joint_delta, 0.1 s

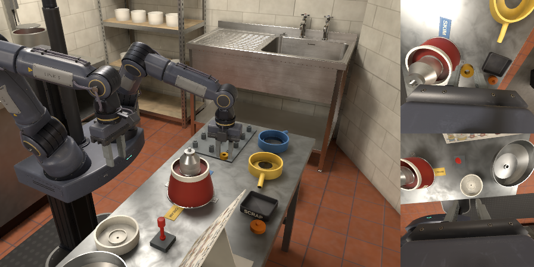R joints 2 6 14 100 -21 79 16, 402 -229 316, 0 0 -100, 1 -100 0, 40. L joints -44 63 -64 71 35 72 89, 582 114 180, 0 0 -100, 99 17 0, 31. Torso joints 494. Base. Camera 977 -809 839, -41 77 -50, 88 47 -1

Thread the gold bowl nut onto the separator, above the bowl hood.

R500500500501500499500500 L435497436542532527721492 B500500500
